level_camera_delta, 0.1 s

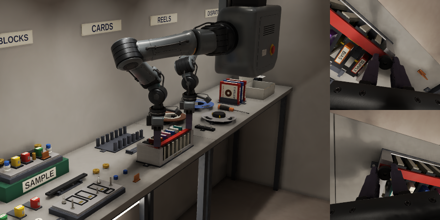R 123 669 2048, 0 100 0, -9 0 -100, 26. L -23 669 1806, 0 100 0, 0 0 -100, 27. Base. Camera 1626, 0 28 96, 100 -1 0

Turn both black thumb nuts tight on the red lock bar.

R500501501500499500515 L500500502501500500515 B500500500
